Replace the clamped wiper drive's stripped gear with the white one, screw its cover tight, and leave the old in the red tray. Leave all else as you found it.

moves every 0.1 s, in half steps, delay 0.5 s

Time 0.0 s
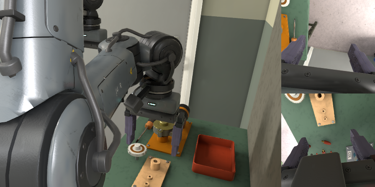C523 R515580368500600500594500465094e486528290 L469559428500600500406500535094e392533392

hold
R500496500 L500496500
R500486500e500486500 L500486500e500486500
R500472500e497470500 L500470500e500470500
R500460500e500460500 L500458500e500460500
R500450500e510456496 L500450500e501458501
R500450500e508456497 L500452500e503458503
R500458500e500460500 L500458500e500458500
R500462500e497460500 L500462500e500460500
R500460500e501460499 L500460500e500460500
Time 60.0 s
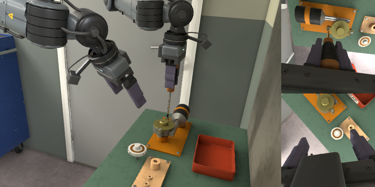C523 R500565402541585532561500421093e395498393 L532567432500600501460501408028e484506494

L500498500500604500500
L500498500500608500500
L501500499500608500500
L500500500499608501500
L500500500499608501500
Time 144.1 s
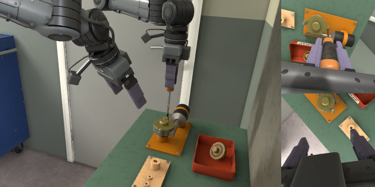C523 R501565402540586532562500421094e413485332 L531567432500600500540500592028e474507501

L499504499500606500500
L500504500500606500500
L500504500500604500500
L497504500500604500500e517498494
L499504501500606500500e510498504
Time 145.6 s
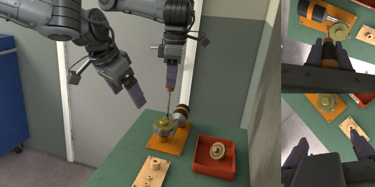C523 R501565402540586532562500421094e413485332 L531567432501600501472501404028e480506493

L500504500500520500500
hold
hold
L500494500e486500503
L500488500499492499500e477500500
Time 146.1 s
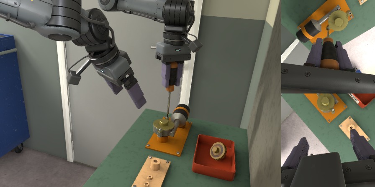C523 R501565402540586532562500421094e413485332 L531567432501600500403501475028e481506492

L501490501499454501500e479502502
L500496500500412500500e483502514
L499498499500396500500
L500498500500392500500
L501500501500392500500
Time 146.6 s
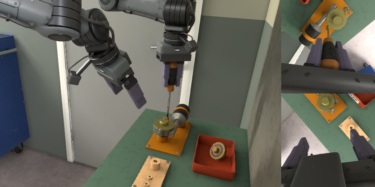C523 R500565402540586532562500421094e413485332 L531566432501600500402501478028e479506492

L501500501500392497500
L500500500501392499500
L499500501500392500500
L500498500499394499500
L500500500500394500500
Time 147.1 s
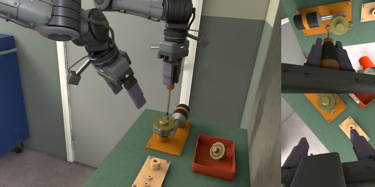C523 R500565402540586532562500421094e413485332 L531565432500600500445500417028e475507495

L500500500500392500500
L499500499500392500500
L500500500500392500500
L500498500500392500500
L500498500500392500500
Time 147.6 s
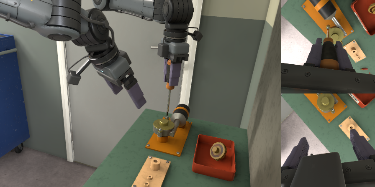C523 R500565402540586532562500421094e413485332 L531565432501600500544500410028e474507500

L500500500500392500500
L501500499500392500500
L501500499500392500500
L500500500500392500500
L499500501501392501500
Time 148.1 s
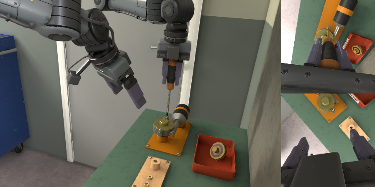C523 R500565402540586532562500421094e413485332 L531565432499600500600500503028e474507502

L500500500501392501500
L501498499500392500500
L500498500500392500500e520498485
L500500500500394500500
L501500499501394499500
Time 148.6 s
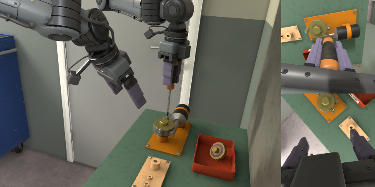C523 R500565402540586532562500421094e413485332 L531565432499600500556501583028e476507502

L500500500501392499500
L501500501500392500500e511500491
L500500500499392501500e501500499
L500500500500392500500e501500501
L500500500500398500500e500500503
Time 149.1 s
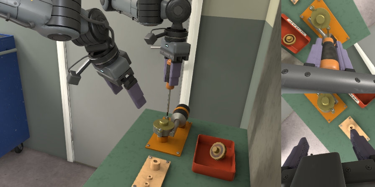C523 R500565401540586532562500421094e413485332 L531565432499600499448501585028e482506498

L500500500500436500500
hold
hold
L501498501500500500500
L501500501
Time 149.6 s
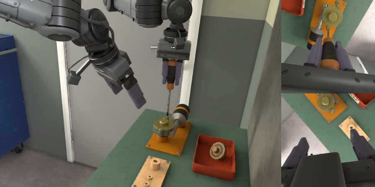C523 R500565402540586532562500421094e413485332 L531565432501600499400501498028e483506497

L500502500
L500506500
L501510501
L500512500500508500500
L500506500500546500500
